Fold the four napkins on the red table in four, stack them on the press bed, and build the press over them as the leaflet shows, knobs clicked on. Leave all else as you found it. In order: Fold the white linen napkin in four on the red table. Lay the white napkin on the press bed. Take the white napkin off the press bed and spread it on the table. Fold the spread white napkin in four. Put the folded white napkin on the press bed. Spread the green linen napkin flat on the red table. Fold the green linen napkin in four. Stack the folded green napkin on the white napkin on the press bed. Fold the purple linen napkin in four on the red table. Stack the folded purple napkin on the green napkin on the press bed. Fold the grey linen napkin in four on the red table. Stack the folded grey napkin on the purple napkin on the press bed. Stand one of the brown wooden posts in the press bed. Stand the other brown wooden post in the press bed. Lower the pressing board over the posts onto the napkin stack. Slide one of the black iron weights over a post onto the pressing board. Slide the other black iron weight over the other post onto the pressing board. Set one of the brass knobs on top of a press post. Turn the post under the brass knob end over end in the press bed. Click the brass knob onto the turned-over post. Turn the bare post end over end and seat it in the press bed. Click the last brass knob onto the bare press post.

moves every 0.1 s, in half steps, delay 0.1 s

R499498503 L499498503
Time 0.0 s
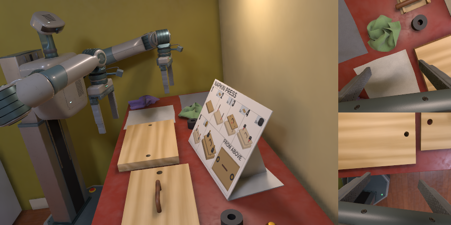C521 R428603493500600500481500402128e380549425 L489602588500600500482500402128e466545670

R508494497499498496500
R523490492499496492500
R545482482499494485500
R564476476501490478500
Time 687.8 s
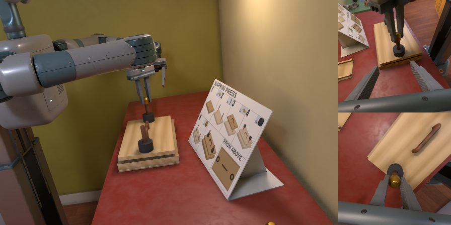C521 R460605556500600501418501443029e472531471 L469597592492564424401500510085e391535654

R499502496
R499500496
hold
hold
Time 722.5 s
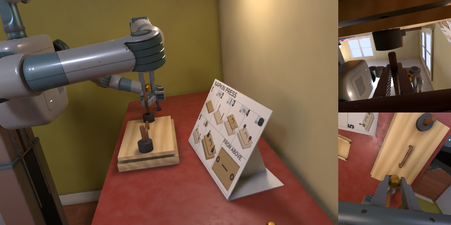C521 R468582528494599516406500466029e481527433 L459606551486490401599500486016e390587639

hold
hold
L497500499
hold
hold
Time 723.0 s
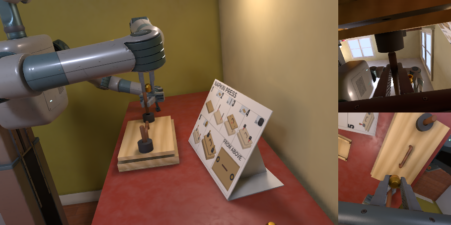C521 R468582528494599516406500466029e481527433 L459606551486490401599500486016e389589638

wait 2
L497500499e499512492
L497504499e498518488
L497508497e497524484
L497510497498500501500e497524484
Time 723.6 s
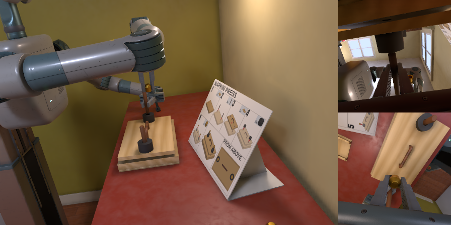C521 R468582528494599516406500466029e481527433 L459607551486490401599500486016e388591637

L499510496e497526484
L499510498e497524484
L499510498e497524484
L497510499e497522484
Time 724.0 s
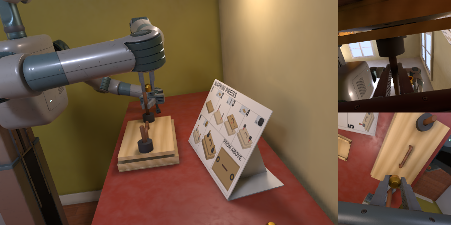C521 R468582528494599516406500466029e481527433 L459609551486489402599501486016e387594635

L497510497
L497510499
L499510496
L499510498
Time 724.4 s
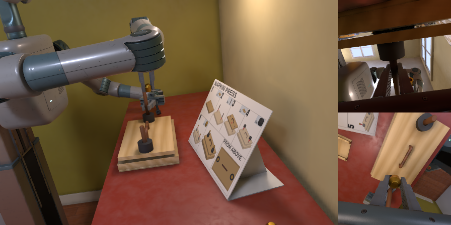C521 R468582528494599516406500466029e481527433 L459611551486489402599500486016e387597633

L497510499
L497508499
L497506497
L497504497
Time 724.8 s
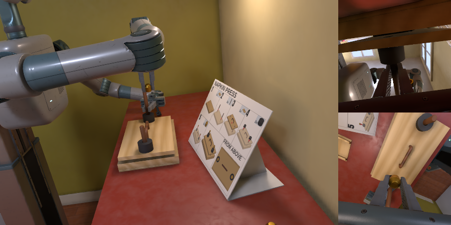C521 R468582528494599516406500466029e481527433 L459613551486489402599500486016e387597632

hold
hold
hold
R494494508497496499500
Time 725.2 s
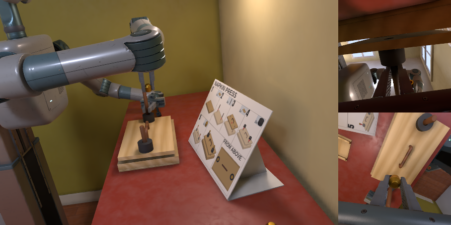C521 R468582528494599516406500466029e481527433 L459613551486489402599500486016e387598632

R489492518495494498500
R485488535492490494500
R480488547489486493500
R480488553489484491500
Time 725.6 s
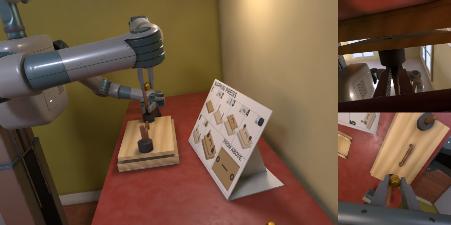C521 R467581533495599512408500462029e480524441 L459613551486489402599501486016e387598632

R478492554489484491500
R479494556489484493500
R478496554489484493500
R479498556490484495500
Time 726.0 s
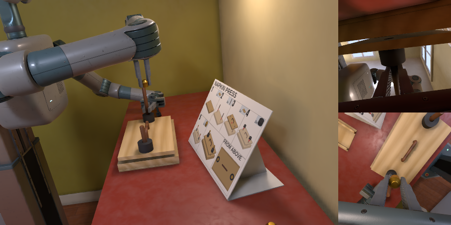C521 R464580542498600504412501453029e477521456 L459613551486489402599500486016e387598632

R477498557492486494500
R478502554496486495500
R481504549499488496500
R484506539502490499500
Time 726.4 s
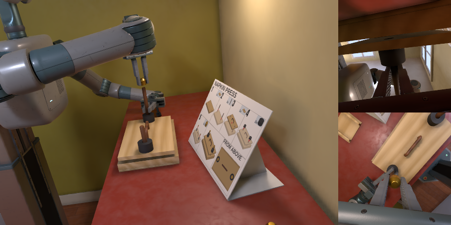C521 R460580551501600500416501446029e473519467 L458613551486489402599500486016e387598632

R486506528502492499500
R491504516
hold
hold
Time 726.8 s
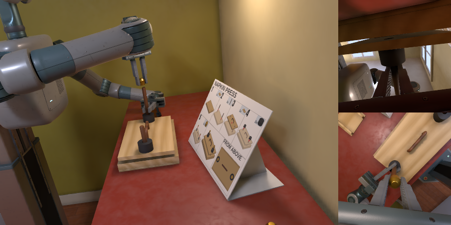C521 R459581555501600501418501443029e472520471 L459613551486489402599501486016e387598632

hold
hold
R501502497498500501500
R502504499499500503500
R504506499
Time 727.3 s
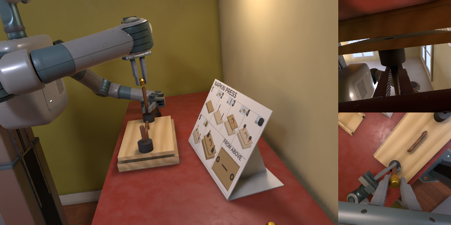C521 R459582556500600500418501443029e471520472 L459613551486489402599500486016e387598632

R504506499
hold
R499502498
hold
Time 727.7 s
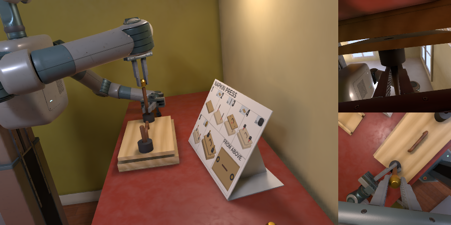C521 R460583556500600500418500443029e472521471 L459613551486489402599501486016e387598632

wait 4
R499500498
R499504498
R499506498
R497506497
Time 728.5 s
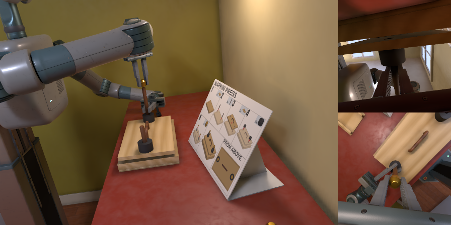C521 R460584556500600500418500443029e472521472 L459613551486489402599500486016e387598632

R497506497
R497506497
R497506497
R497506499
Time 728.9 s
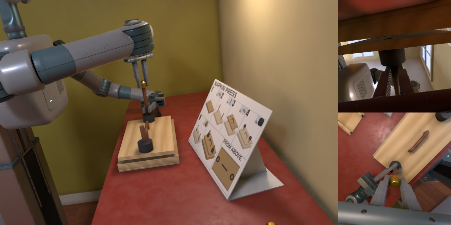C521 R460585556500600500418500443029e472522472 L459613551486489402599500486016e387598632

R497506499
R499506498
R499506496
R499506496
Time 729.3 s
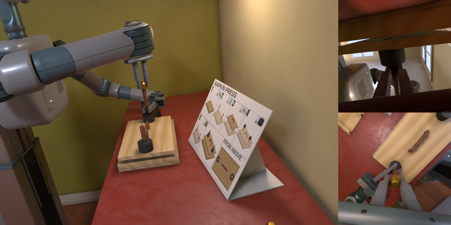C521 R460586556500600500418500443029e472523472 L459613551486489402599501486016e387598632

R499506496
R497506499
R497506499499500498500
R497506499
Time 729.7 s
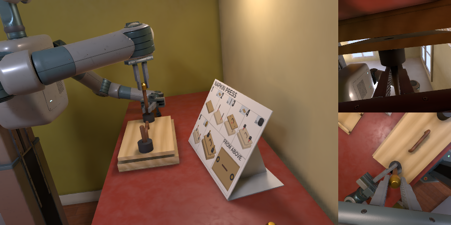C521 R460588556500600500418500443029e472524472 L459613551486490402599501486016e387598632

R499506496
R499506496
hold
hold
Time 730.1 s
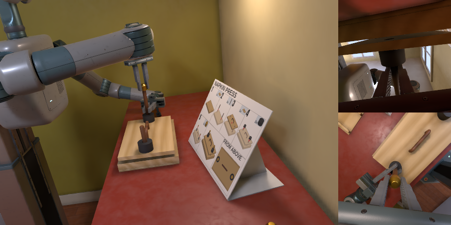C521 R460588556500600500418500443029e472524472 L459614551486490402599501486016e387598632

R497498499 L497498499
hold
hold
R499498496
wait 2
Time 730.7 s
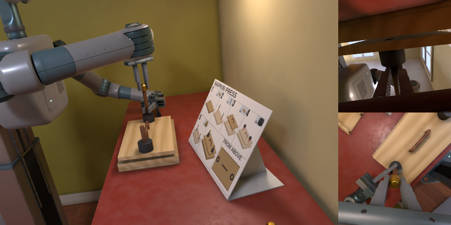C521 R460588556500600500418500443029e472524472 L459614551486490402599501486016e387598632

L497498497500500500508
hold
hold
hold
L497498499500500500508
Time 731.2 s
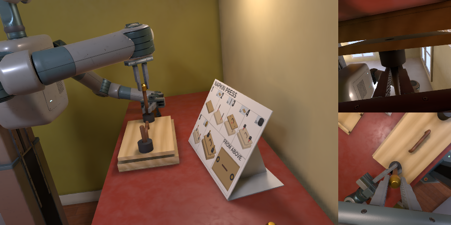C521 R460588556500600500418500443029e472524472 L458614551486489402599501486017e387598632

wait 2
L499498498501500497500
R497500497
R497504497
R497508499 L497496499500500500500
R499512498
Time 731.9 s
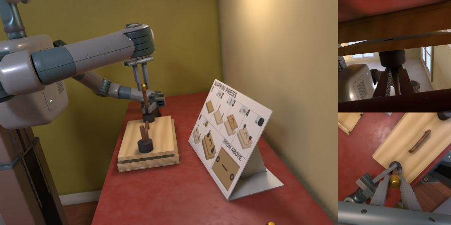C521 R460589556500600500418500443029e472524472 L459614551486490401599500486017e387598632

R499514498
R499516496
R499518496 L499492496499500498508
R497518497
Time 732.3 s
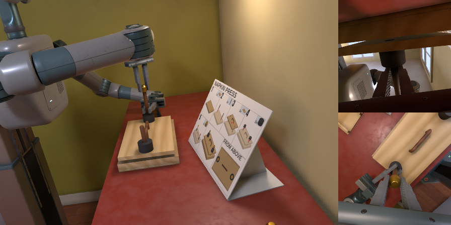C521 R460590556500600500418500443029e472525472 L459614551486490401599501486018e387597632

R497518497
R497516499
R497518499
R499516498
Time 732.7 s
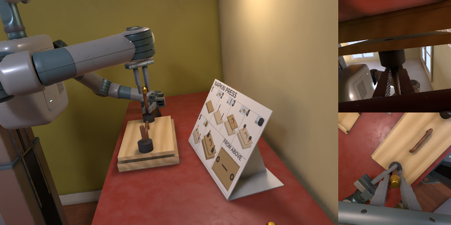C521 R460593556500600500418500443029e472526472 L459614551486490401599500486018e387598632

R499516496
R499514496
R499516496
R499512498
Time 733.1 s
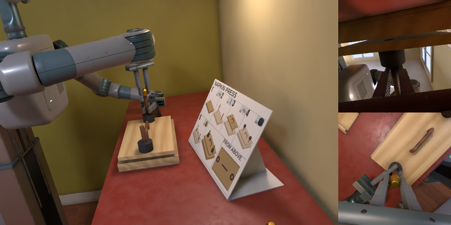C521 R460595556500600500418500443029e472528472 L459614551486490401599500486018e387598632

R499512498
hold
hold
hold
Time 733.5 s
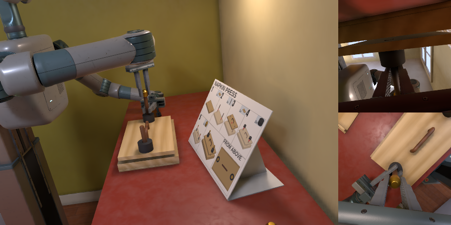C521 R460596556500600500418500443029e472528472 L459614551486490401599500486017e387598632

hold
R497504497
R497506497
R497508497
R499510496
R499512496
R499512496
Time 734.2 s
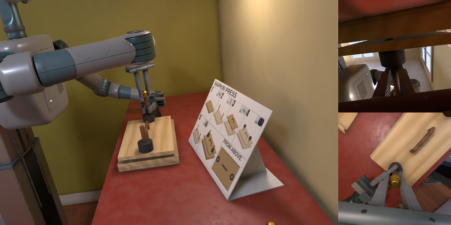C521 R460597556500600500418500443029e472529472 L459614551486490401599500486018e387598632

R499512496 L497494497
R499512496
R499514496
R499514496
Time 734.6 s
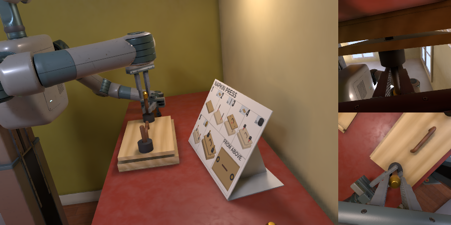C521 R460599556500600500418500443029e472530472 L459614551486490401599501486018e387597632

R499512496
R499512496 L497496497
R499510496
R499510496
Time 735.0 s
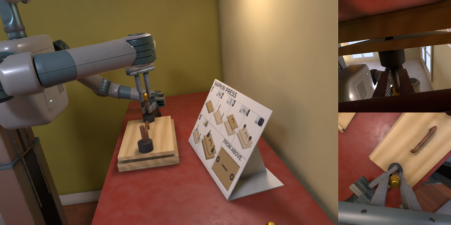C521 R460600556500600500418500443029e472531471 L459614551486490401599500486018e387597632

hold
hold
hold
hold
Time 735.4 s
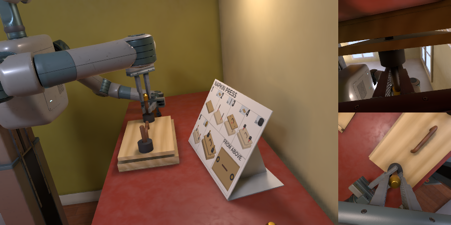C521 R460601556500600500418500443029e472531471 L459614551486490401599500486017e387597632

hold
R499506498
R499508498
R499512498
R499512496
R497514497
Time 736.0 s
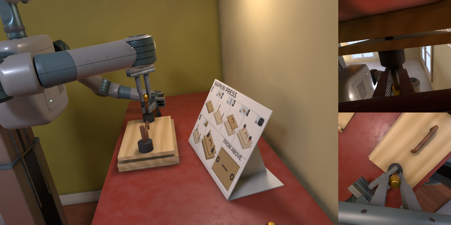C521 R460602556500600500418500443029e472532471 L459614551486490401599500486018e387597632

R497512497502502499500
R499514496
R499514498 L497496497498500501500
R499514498
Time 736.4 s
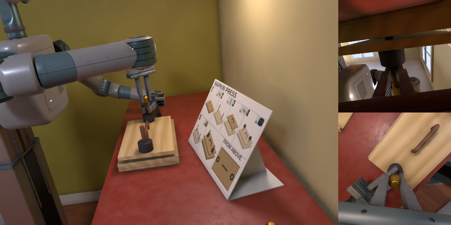C521 R460604555500600501417501444029e472533471 L459614550486490401599500486018e387598632

R499514498 L497496497
R497512499
R497512497
R497498499 L497498499
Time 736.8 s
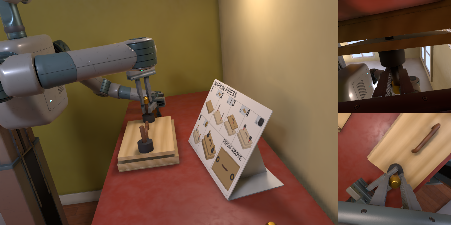C521 R460605556500600501417501444029e472534471 L459614550486490401599500486017e387598632

R499498498
L499498498
hold
hold
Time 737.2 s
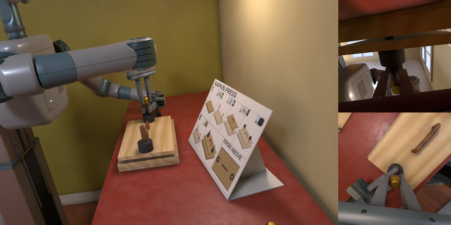C521 R460605556500600501417501444029e472534471 L459614550486490402599501486017e387598632

hold
L497498499500500500523
hold
hold
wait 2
